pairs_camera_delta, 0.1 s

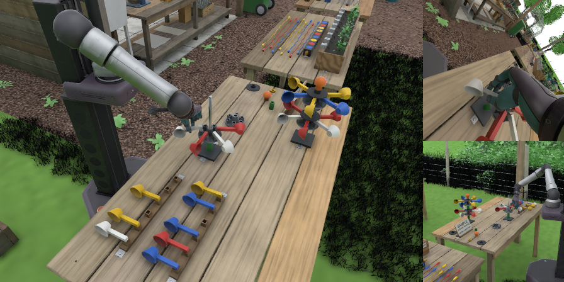R -82 -53 1105, 13 69 71, 3 -72 69, 7, tips 17 35 124, 25 56 126, 6 58 124, -10 43 56, -22 41 51. Base. Camera 827, 2 -75 -66

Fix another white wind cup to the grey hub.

position x=+4 y=-2 z=-3 rotation rx=-0.1 ry=+0.0 rz=+0.0 grip=-7 thumb thumb_x=+2 thumb_y=+18 thumb_z=-6 index index_x=-3 index_y=-11 index_z=-4 middle middle_x=-1 middle_y=-7 middle_z=-3 ring ring_x=+0 ring_y=+0 ring_z=+0 little little_x=+0 little_y=+0 little_z=+0 | base forward=+0 left=+0 turn_left=+0.0
